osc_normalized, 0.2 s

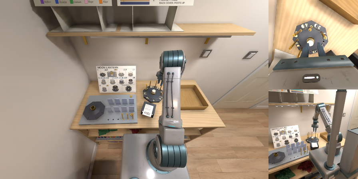R 638 -116 173, 0 0 -100, -85 -53 0, 27. Base. Head -1 49. Camera 1 149 811, 66 -1 -75, -1 -100 0

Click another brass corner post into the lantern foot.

[-0.211, 0.248, 0.033, 0.000, 0.000, 0.000, 0.43, 0.000, 0.000, 0.000, 0.000, 0.000]
